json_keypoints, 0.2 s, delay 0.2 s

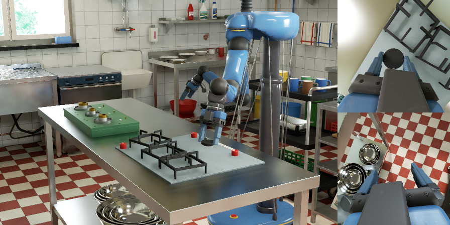R 396 -368 35, 51 -25 -82, -43 -90 0, 94. L 226 907 111, 18 30 -94, 86 -51 0, 57. Base. Camera 202 2724 650, 10 -97 -23, -100 -10 -1
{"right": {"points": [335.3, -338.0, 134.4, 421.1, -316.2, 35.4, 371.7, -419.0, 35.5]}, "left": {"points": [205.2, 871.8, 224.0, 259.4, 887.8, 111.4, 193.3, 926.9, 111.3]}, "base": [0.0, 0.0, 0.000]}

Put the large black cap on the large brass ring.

{"right": {"points": [335.2, -338.4, 134.3, 421.0, -316.6, 35.3, 371.6, -419.3, 35.4]}, "left": {"points": [205.0, 871.4, 224.7, 255.2, 890.2, 112.2, 197.5, 924.4, 112.1]}, "base": [7.6, -9.8, 0.000]}
